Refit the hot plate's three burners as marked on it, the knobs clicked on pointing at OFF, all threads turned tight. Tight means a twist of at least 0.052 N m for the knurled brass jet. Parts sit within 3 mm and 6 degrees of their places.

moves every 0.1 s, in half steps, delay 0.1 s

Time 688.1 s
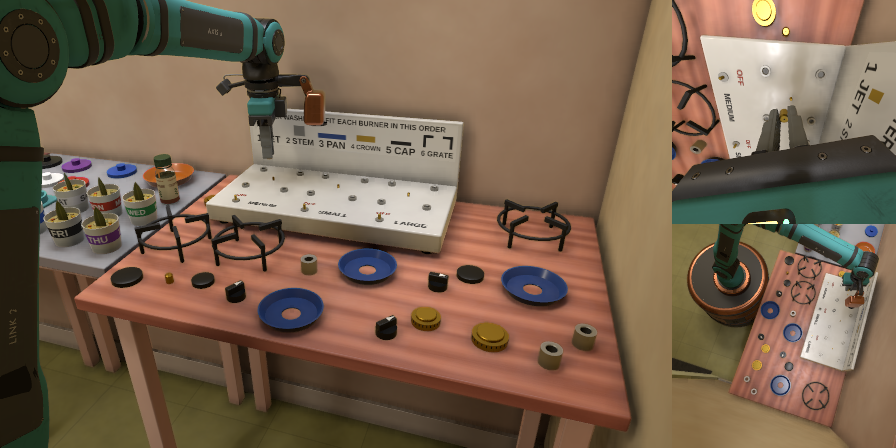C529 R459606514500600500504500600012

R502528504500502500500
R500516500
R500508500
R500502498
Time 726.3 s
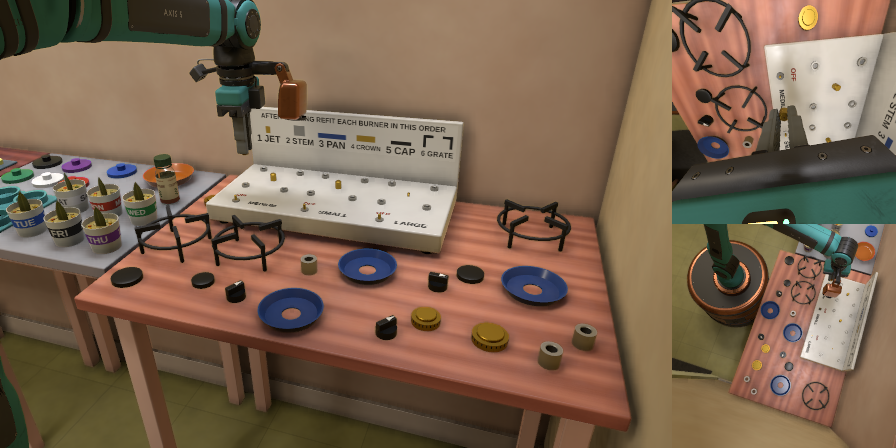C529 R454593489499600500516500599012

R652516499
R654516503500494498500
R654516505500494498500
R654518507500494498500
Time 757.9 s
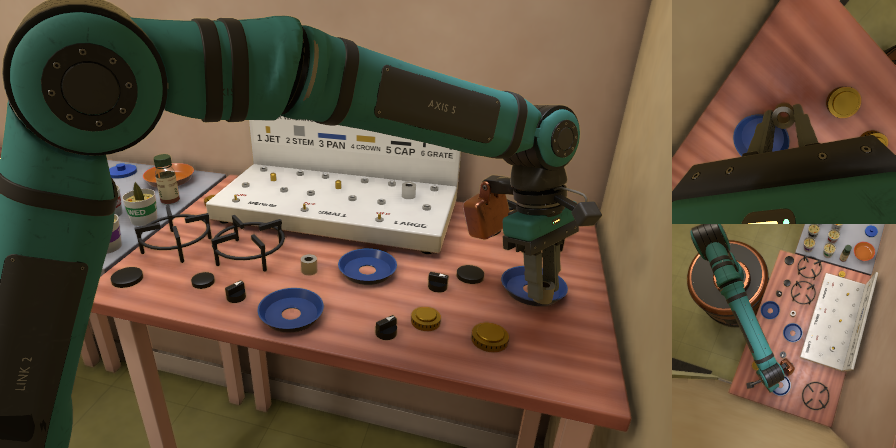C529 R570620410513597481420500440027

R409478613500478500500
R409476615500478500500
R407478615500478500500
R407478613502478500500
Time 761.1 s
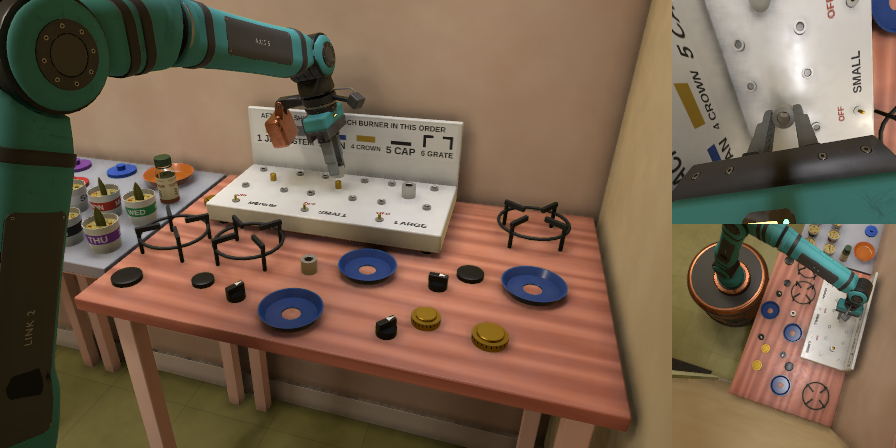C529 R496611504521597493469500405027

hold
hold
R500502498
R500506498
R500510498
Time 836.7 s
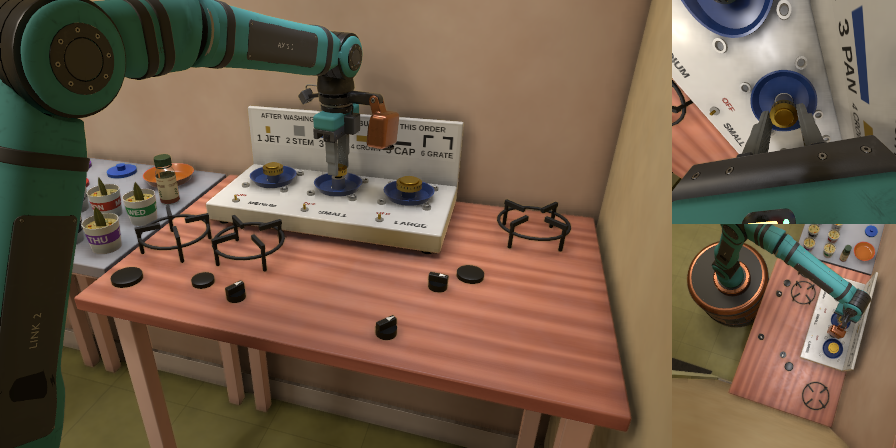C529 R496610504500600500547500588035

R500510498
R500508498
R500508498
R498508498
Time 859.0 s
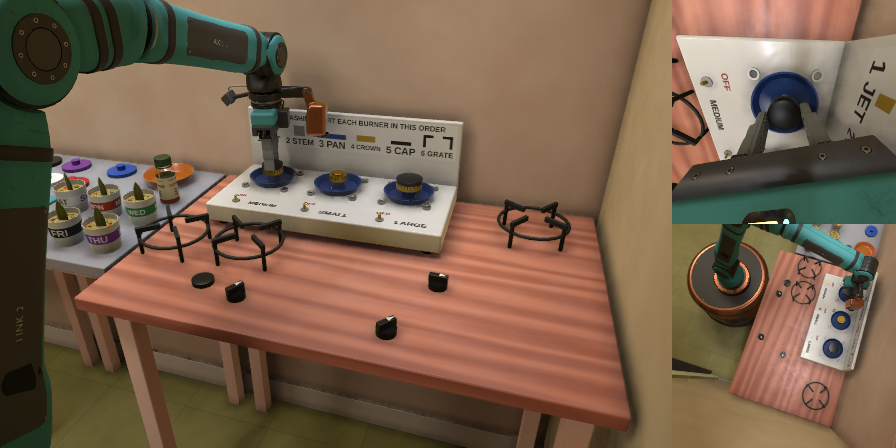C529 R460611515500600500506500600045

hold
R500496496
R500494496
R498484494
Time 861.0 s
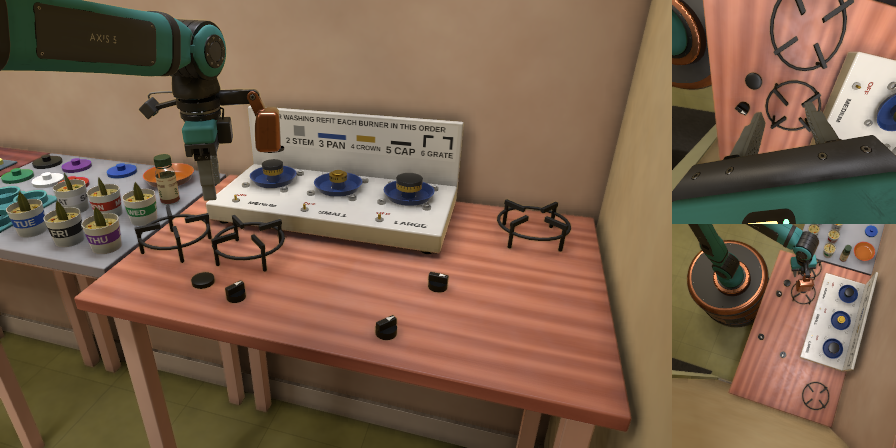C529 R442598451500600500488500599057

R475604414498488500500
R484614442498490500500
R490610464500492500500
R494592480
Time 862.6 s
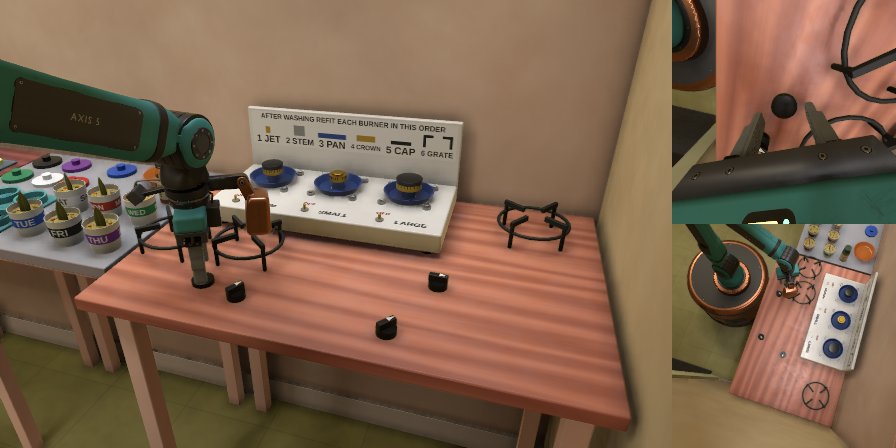C529 R437627436500600500481500598057

R498498500
hold
hold
R500502498500500500495
R500508498
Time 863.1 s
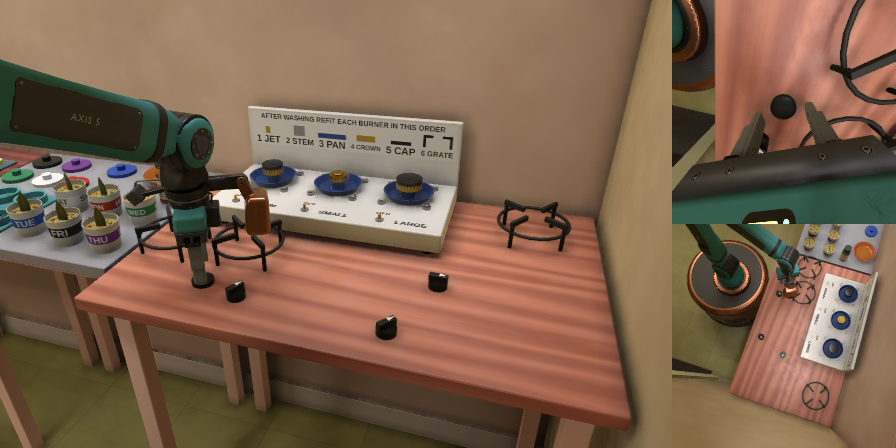C529 R437627436500600500481500598056

R500518498
R498524498
R498524498
R498518498
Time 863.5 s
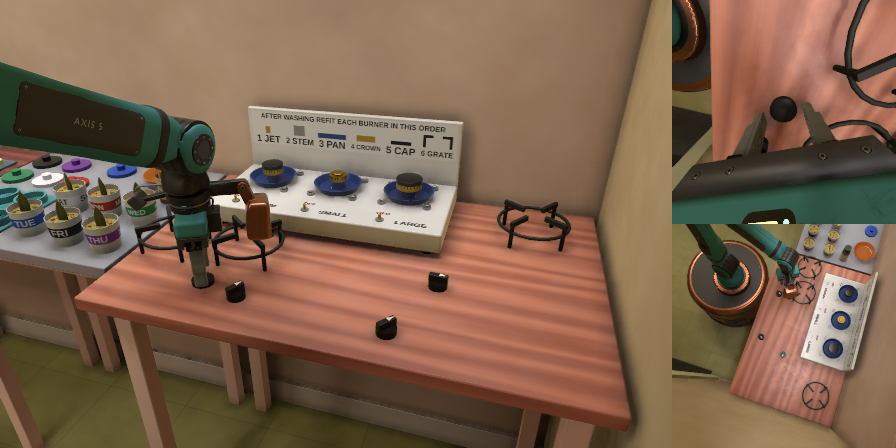C529 R437630436500600500481500598052

hold
R500504500
hold
hold
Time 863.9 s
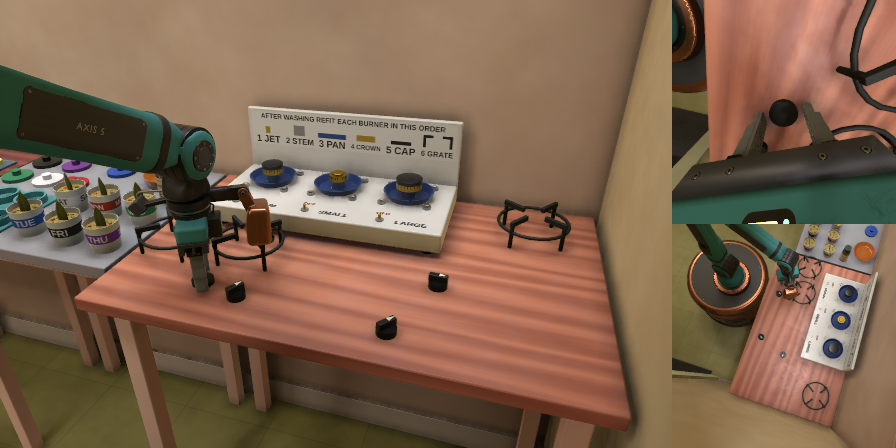C529 R437632436500600500481500598052

hold
hold
R498498498500500500460
R498498498500500500460
R498498498500500500460
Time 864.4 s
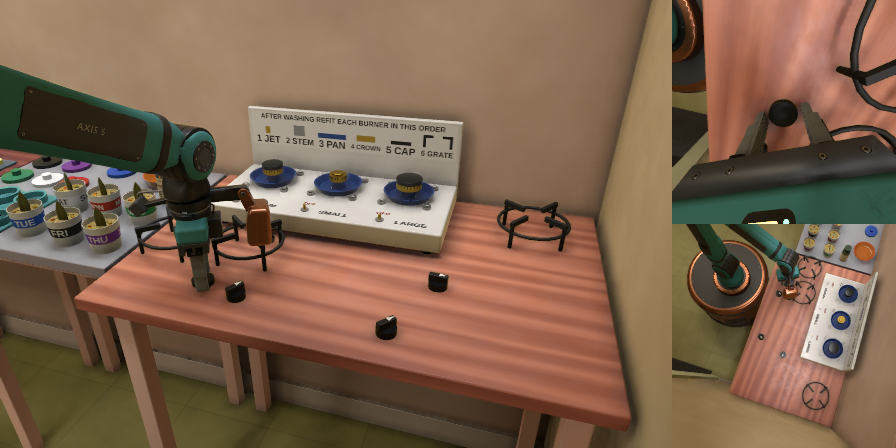C529 R437632436500600500481500598039

R500498498500500500490
R500492498500500500490
R500482498500500500490
R500460500
R500434500
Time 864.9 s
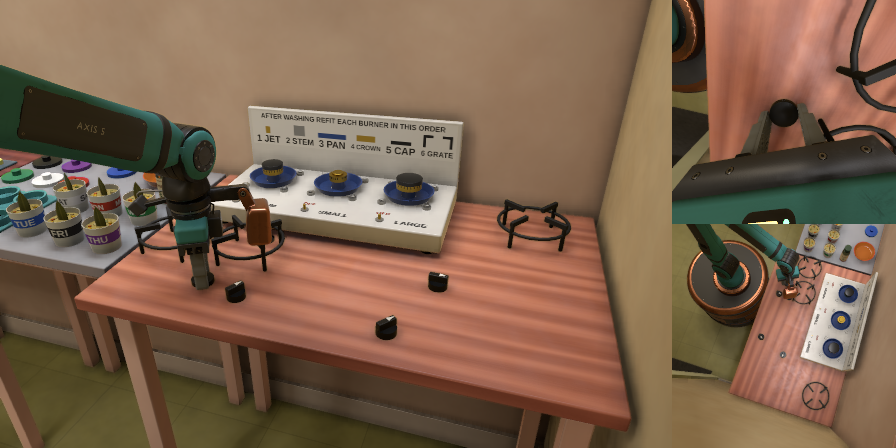C529 R437631436500600500481500598038

R504406506500504500500
R510382512500506500500
R522368524500508500500
R536366538500510500500
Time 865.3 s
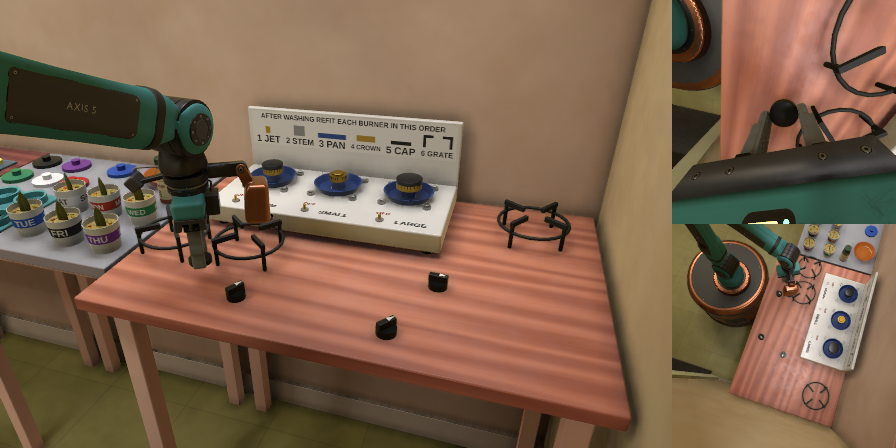C529 R438619437500600500482500598038

R550378558500510500500
R566400576500510500500
R581428594500510500500
R591460603500510500500
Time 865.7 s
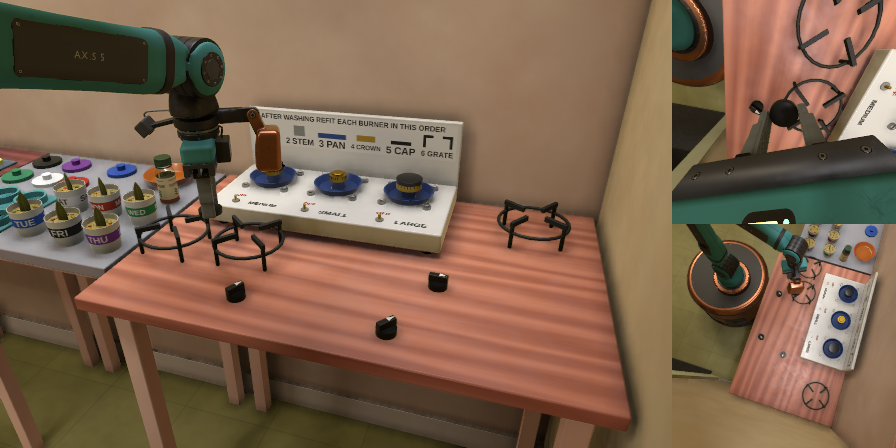C529 R444600445500600500488500599038

R597484609500510500500
R597500611500510498500
R599508611500510498500
R599510611502510498500
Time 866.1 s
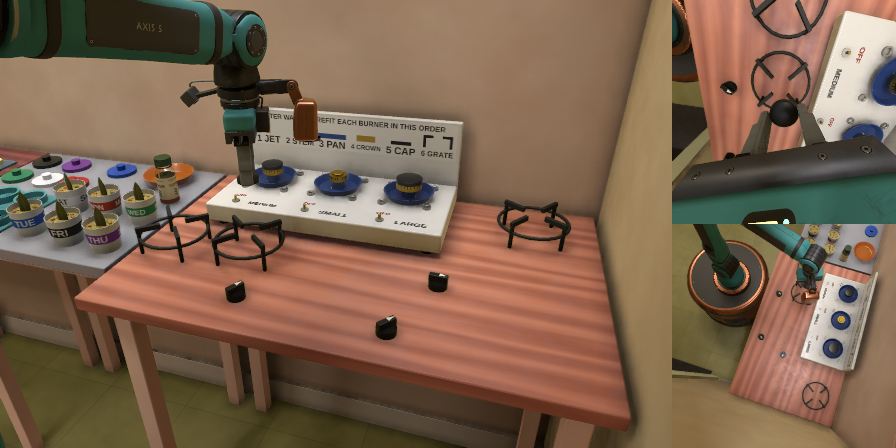C529 R459595462499600499493501600038

R599512611502510500500
R599512611502510500500
R599514611500510500500
R599516609500510500500
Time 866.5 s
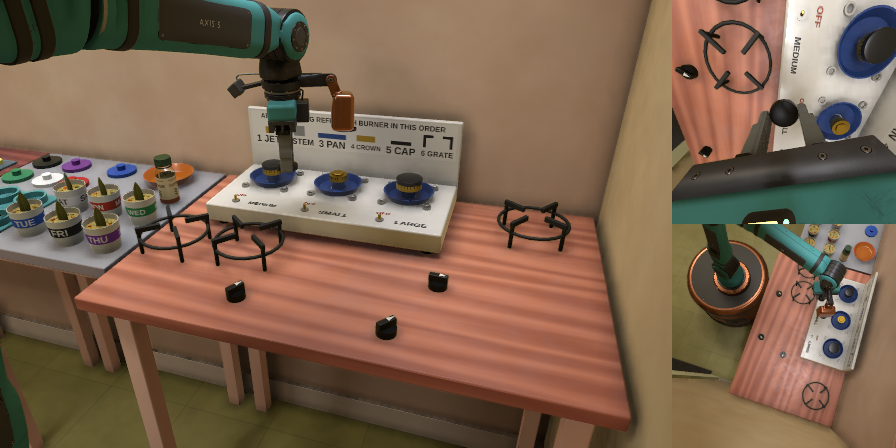C529 R475597479500600500498500600038

R593522603500510498500
R583526596502508498500
R566530576502506498500
R546534554
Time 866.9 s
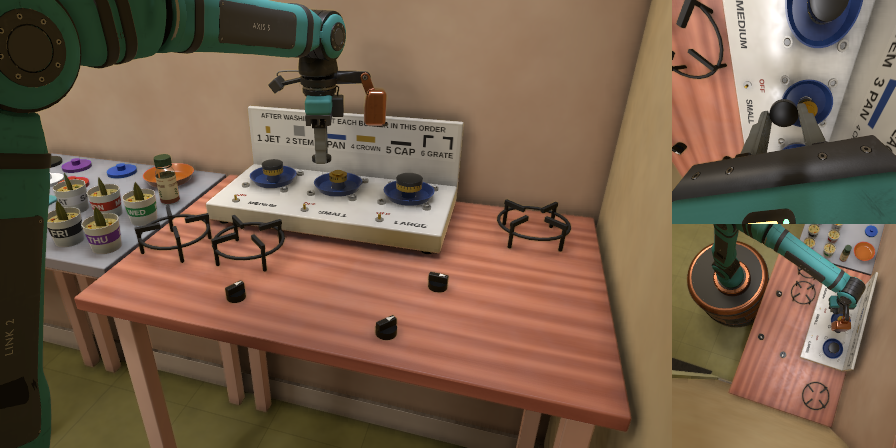C529 R490600496500600499504501600038

R528532530
R512526514
R504516504
hold
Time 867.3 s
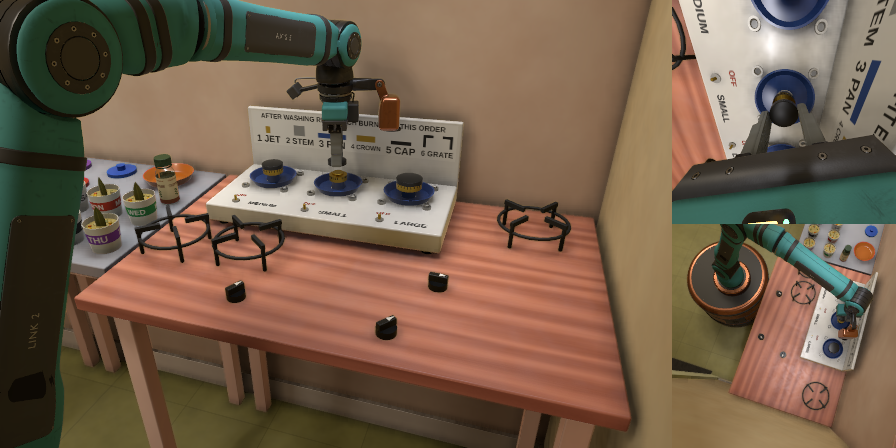C529 R496606504500600500505500600038

hold
hold
hold
R500502498
R500508496
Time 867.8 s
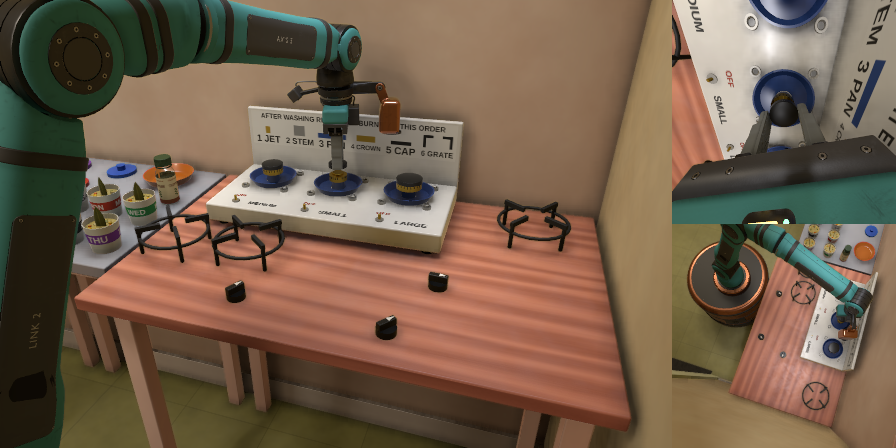C529 R496607504500600500505500600038

R500512496
R500512498
R498508498
R498508498
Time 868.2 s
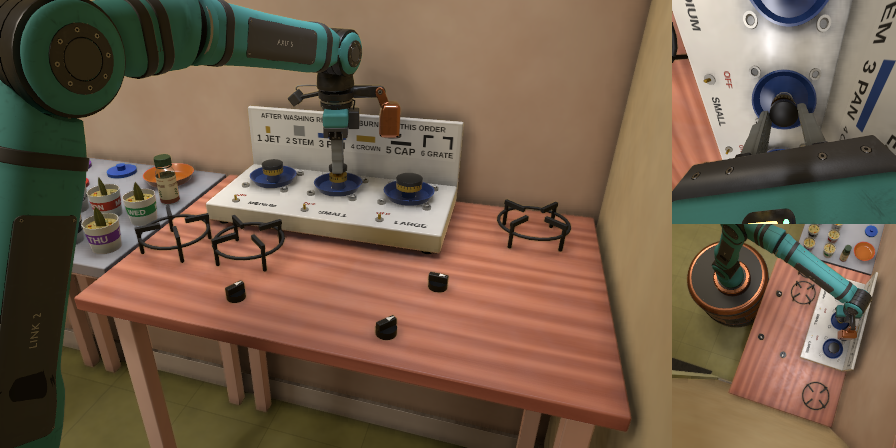C529 R496609504500600500505500600038

R498506498
R500506498
R500506498
R500506498
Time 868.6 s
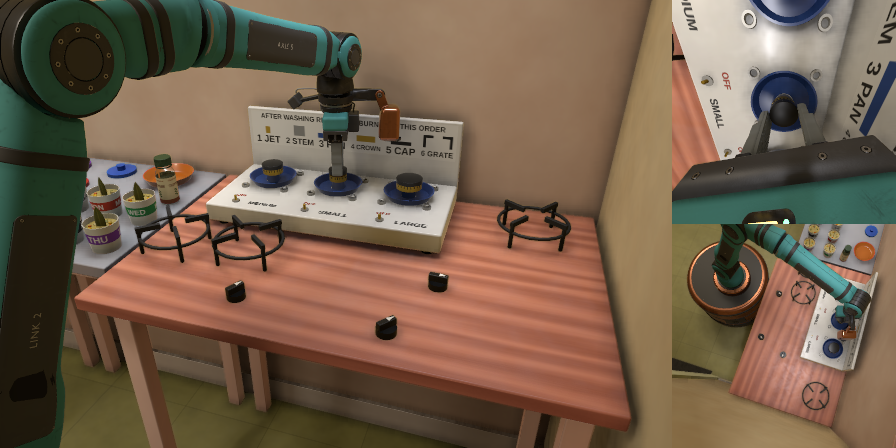C529 R496610504500600500505500600038

R500504498
hold
hold
R500502498500500500512
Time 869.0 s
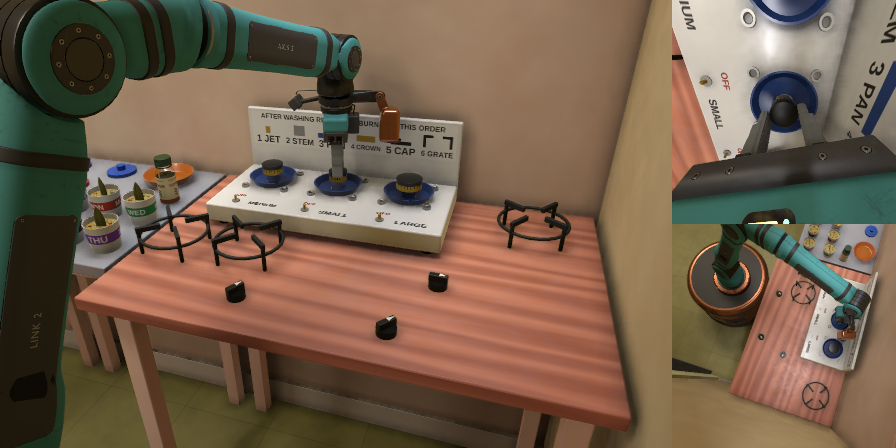C529 R496611504500600500505500600038

hold
hold
hold
R500490498
R502478498
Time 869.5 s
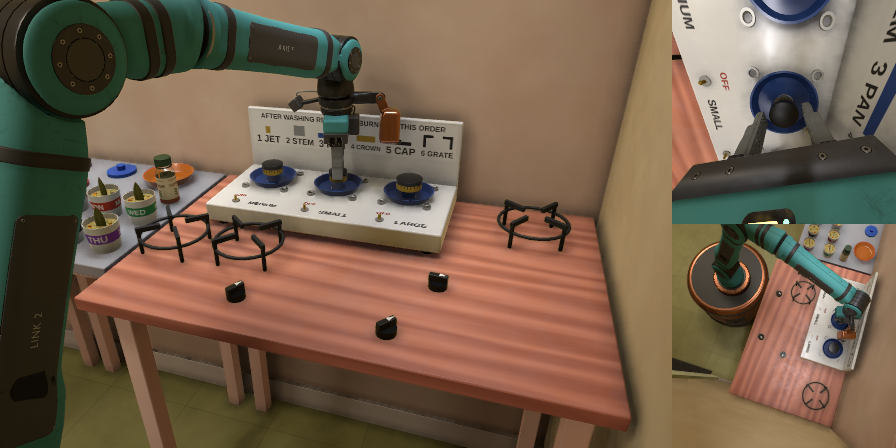C529 R496612504500600500505500600050

R516468490500498500500
R540462478500494498500
R570464464500488494500
R596470449500480492500
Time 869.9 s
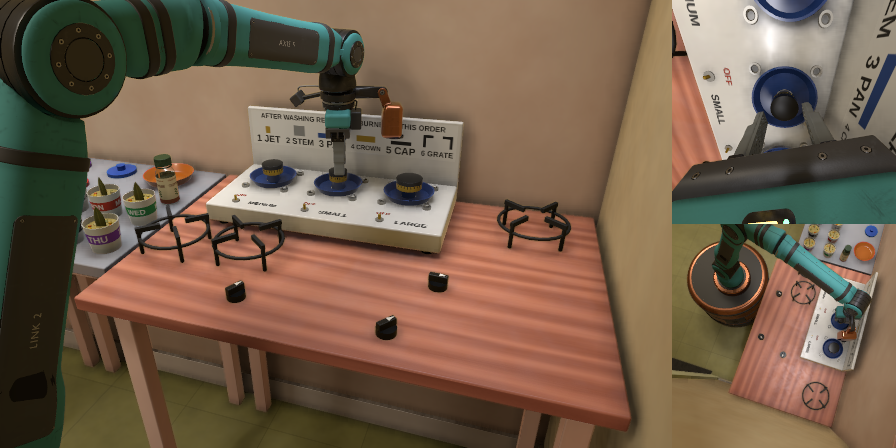C529 R498608503500600500504500600050

R614478441500474490500
R626484435502470488500
R630488435502470488500
R630490435502468488500
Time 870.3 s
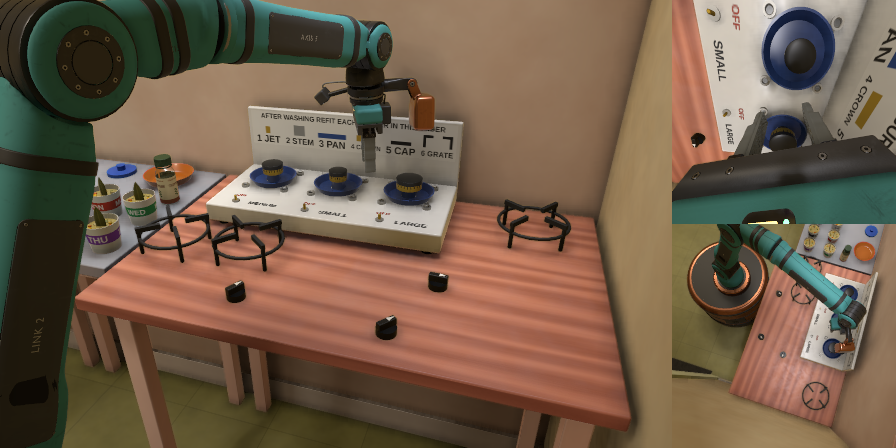C529 R514604495505600500492500600050

R630492435502470488500
R630492435502468486500
R630492435504470486500
R628492435504470486500
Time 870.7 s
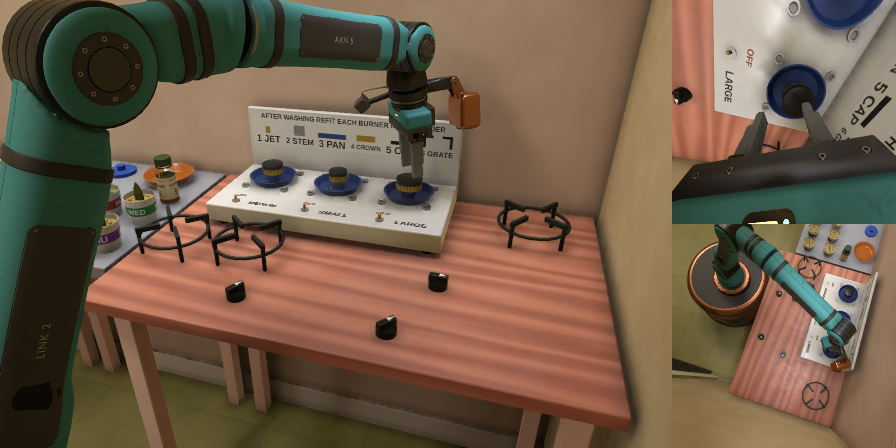C529 R535603485511599503475500597050

R628494435504470488500
R628496435504470488500
R628502437504470488500
R626510437506470488500
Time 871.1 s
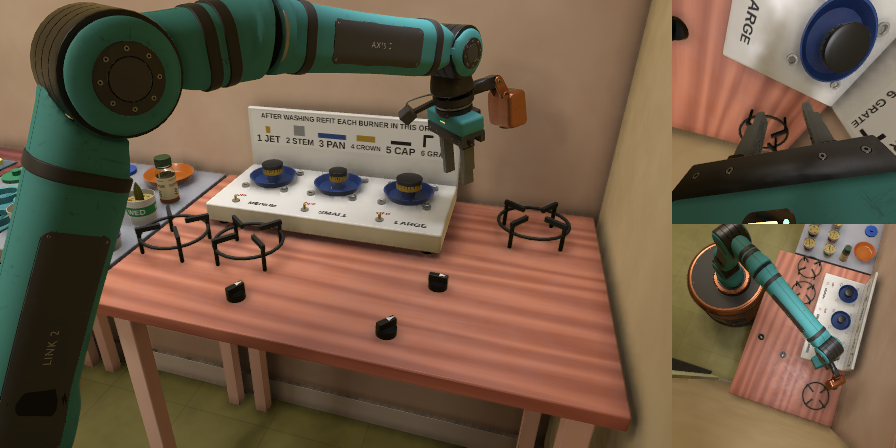C529 R555603475516598507459500591050

R616522443506472490500
R598538451506476490500
R572548464504482492500
R542550478502488494500
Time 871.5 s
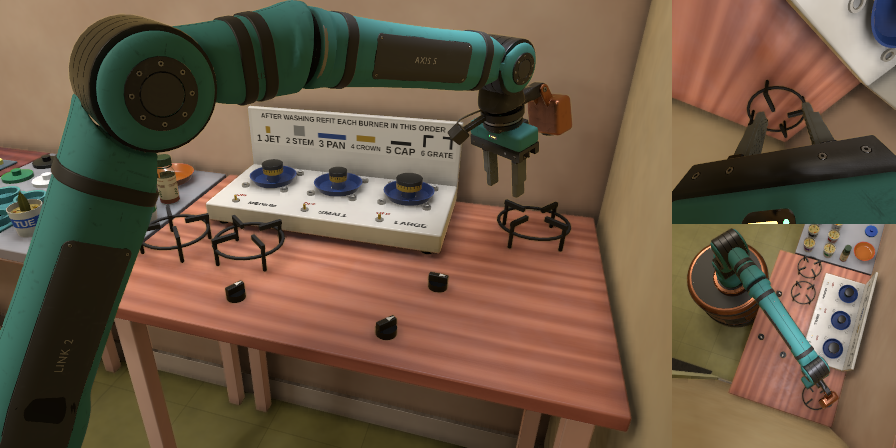C529 R574606466519597513446500584050

R520542488
R506532496
R500518498
hold
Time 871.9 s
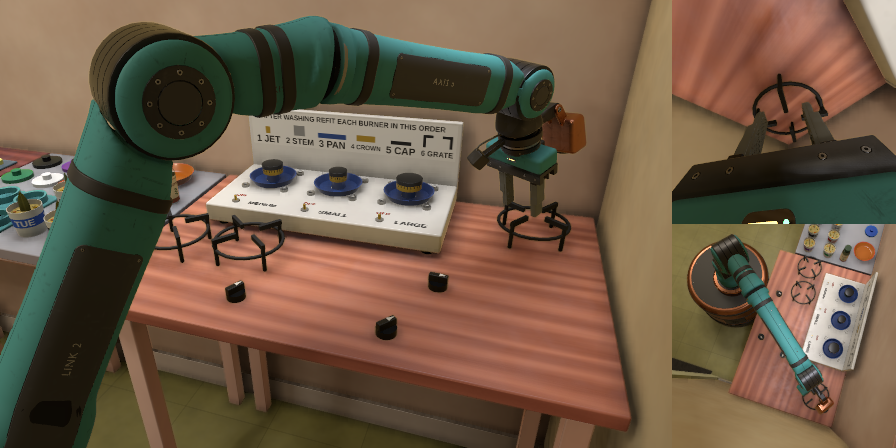C529 R580614463521597515441500581050

R496502500
hold
hold
R498498500
hold
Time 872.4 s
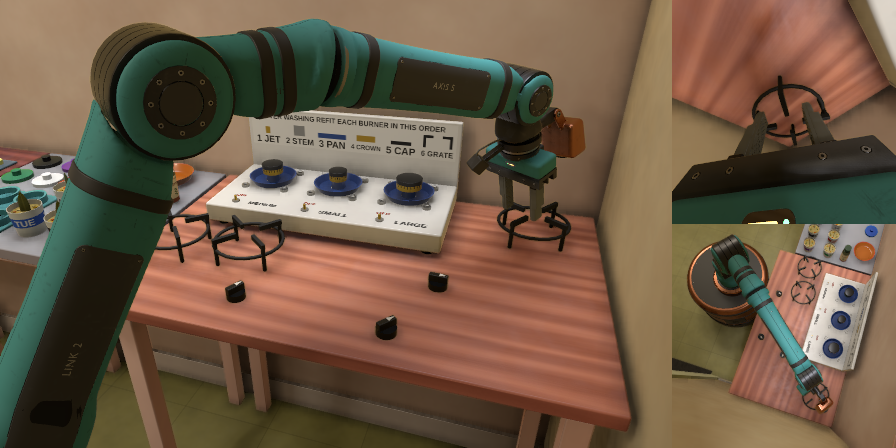C529 R580615463521597515441500581050

hold
R498496500500500500471
hold
hold
hold
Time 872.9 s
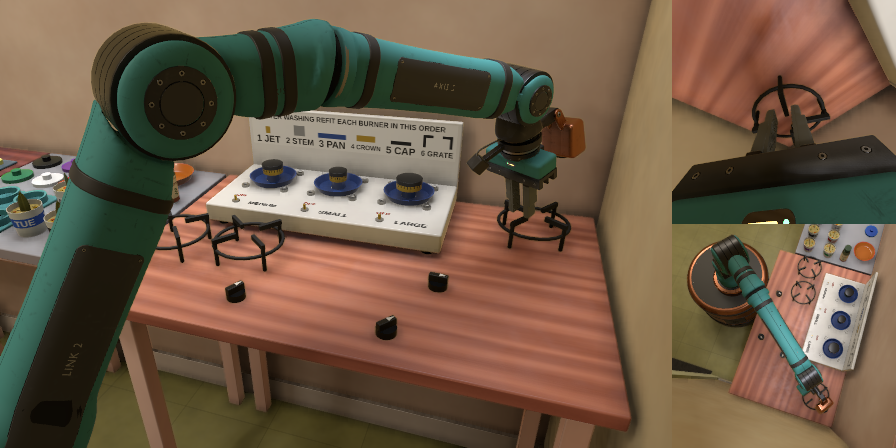C529 R580615463521597515441500581021

R498500500
R498506500
R500516502
R504528504
R506532506
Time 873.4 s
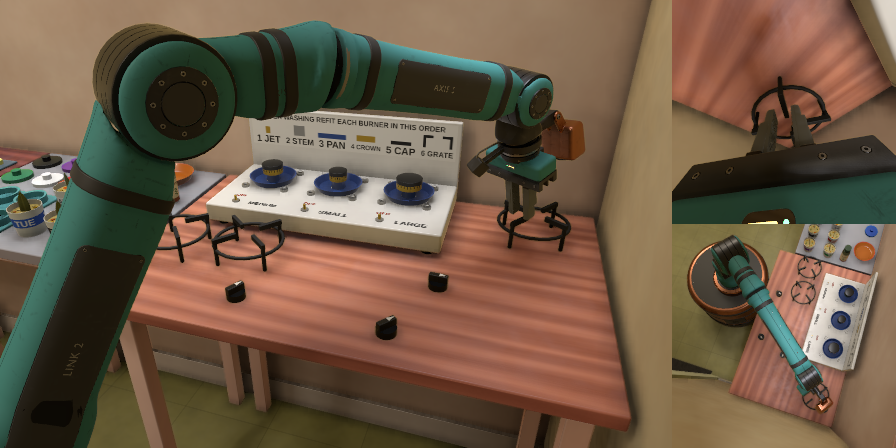C529 R580617463521597515441500581021

R504528506
R502518504
hold
R498502500
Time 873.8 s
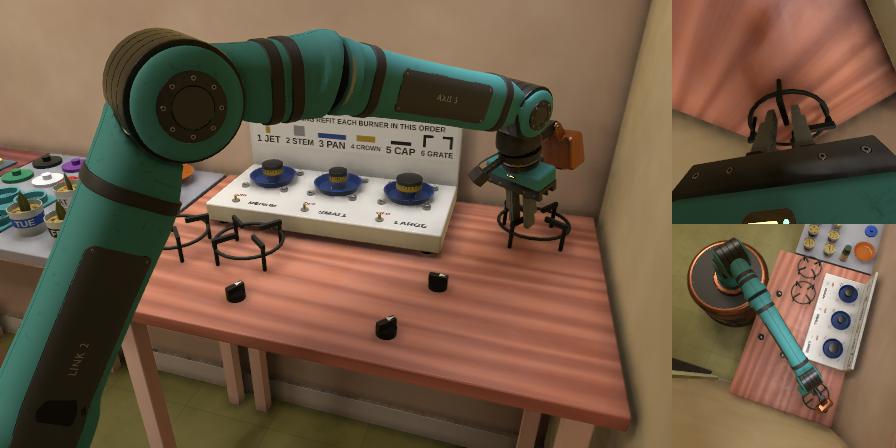C529 R581621464521597515441500581021

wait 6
R496496500
hold
hold
R498496500500500500479
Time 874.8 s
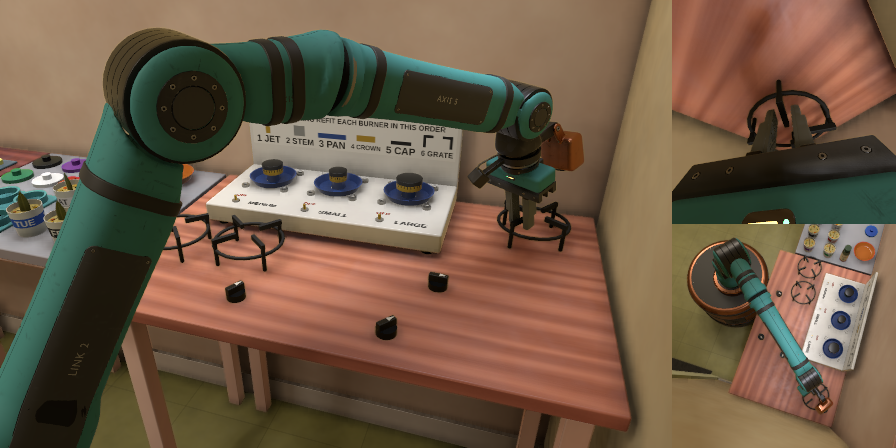C529 R581622464521597515441500581021

hold
hold
hold
R498490500
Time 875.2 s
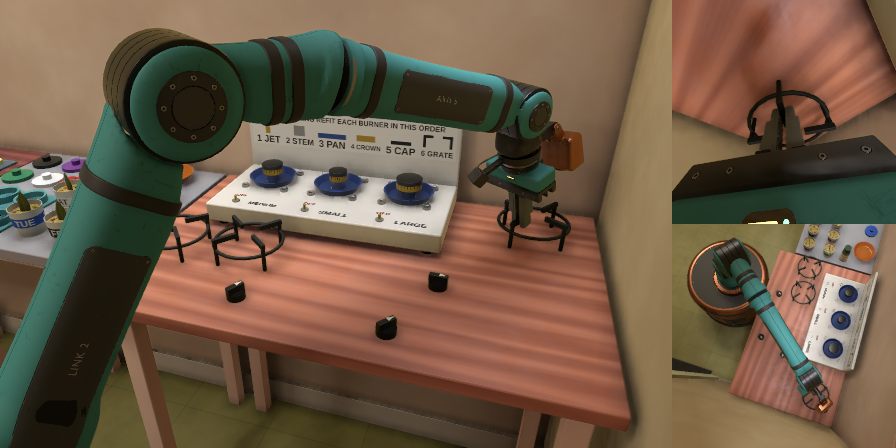C529 R581622464521597515441500581006

R498480500
R490462498
R476442496
R452424492502502498500
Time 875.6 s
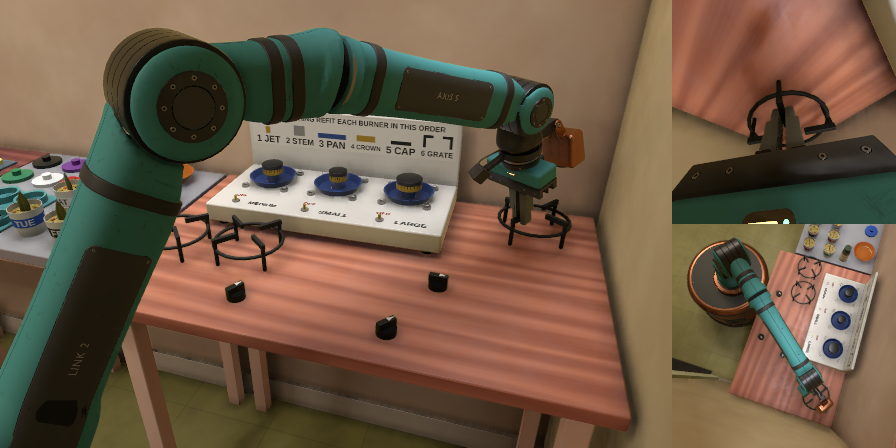C529 R581619464520597515441500581006

R426410490502506498500
R404406487502508498500
R390406485500508498500
R384410491500508500500
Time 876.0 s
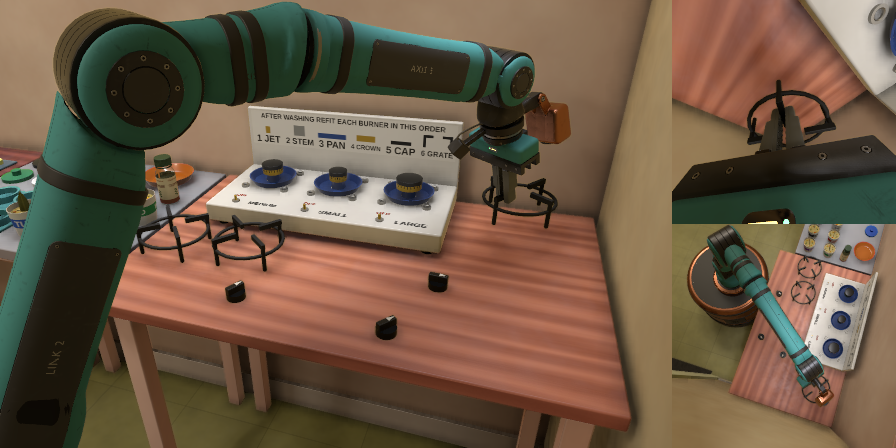C529 R570606462522597515444500583006

R378416501500508500500
R376426517500508500500
R376436535500508500500
R380450559500508500500
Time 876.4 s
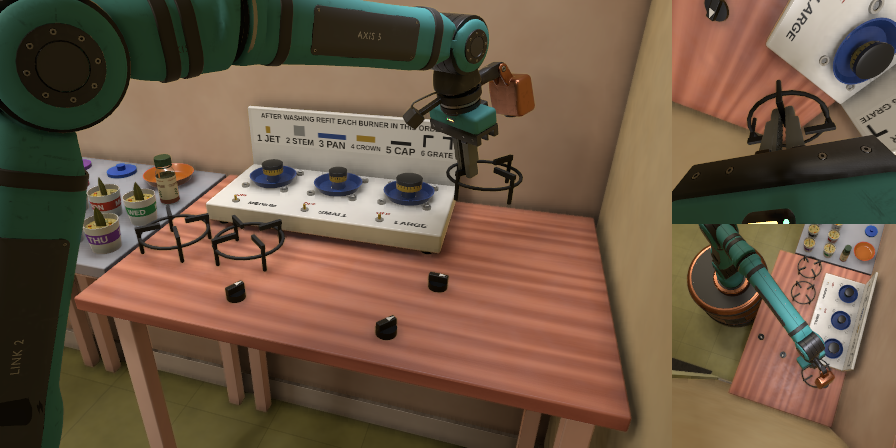C529 R551594463522597514447500585006

R388466579500508500500
R397486595502508500500
R403506601502508500500
R417526593502508500500
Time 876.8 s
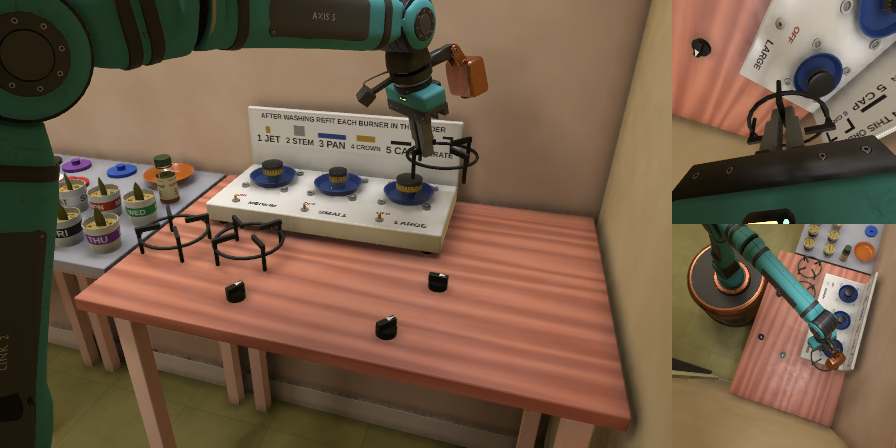C529 R534590475523597512451500587006

R434546574
R454556550500506500500
R474554528
R488542512
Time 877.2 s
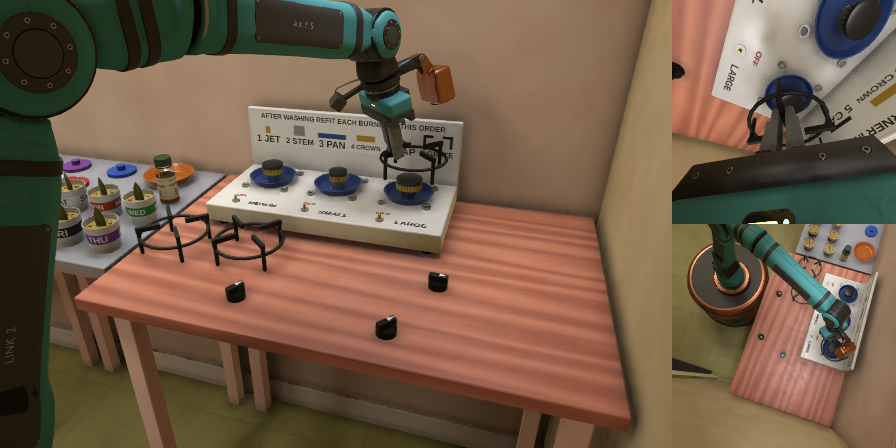C529 R524597487523597511455500589006

R496528504
R498516500
hold
hold
